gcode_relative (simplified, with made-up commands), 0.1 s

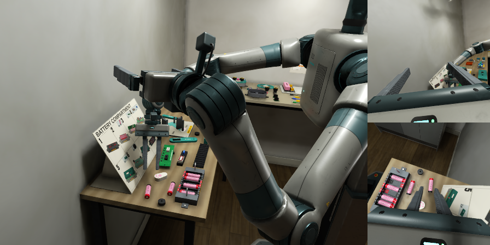R 692 72 951, -5 44 -89, 100 7 -2, 36. L 642 349 1398, 56 -83 -7, -83 -55 -13, 128. Camera 519 934 1556, 6 -90 -42, -100 -8 4

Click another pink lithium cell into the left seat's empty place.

T1 G91 G1 X0.7 Y0.3 Z-0.4 A0.4 B-0.1 C0.0 S36.2
